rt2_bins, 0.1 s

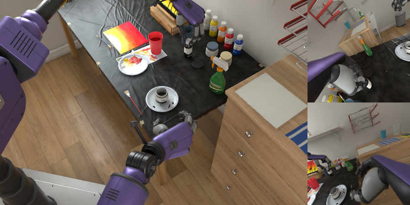R 722 339 209, -29 76 -58, 93 37 3, 73, tips 26 32 218, 41 132 219, 11 131 220, -17 70 115, -37 68 104. L 709 949 146, 0 -1 -100, -94 35 -1, 18, tips 26 -59 217, 41 -105 220, 11 -102 218, -18 -76 98, -39 -73 89. Camera 865 -407 1339, -17 58 -80, 97 22 -5

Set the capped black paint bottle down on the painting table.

0 128 128 128 128 128 128 144 128 128 128 128 128 128 128 128 128 128 128 128 128 128 128 128 128 126 128 128 128 251 128 128 128 128 128 128 128 128 128 128 128 128 128 128 128
